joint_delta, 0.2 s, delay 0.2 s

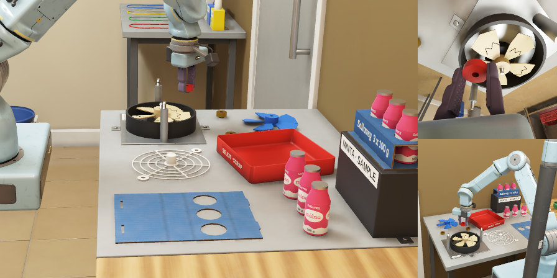R joints 1 40 42 105 -50 56 -98, 499 233 115, 0 1 -100, -63 -78 0, 29. Torso joints 516. Base. Camera 319 -1387 572, 14 93 -34, 99 -14 4

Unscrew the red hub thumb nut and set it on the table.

R442576393336543544727496 B500500500
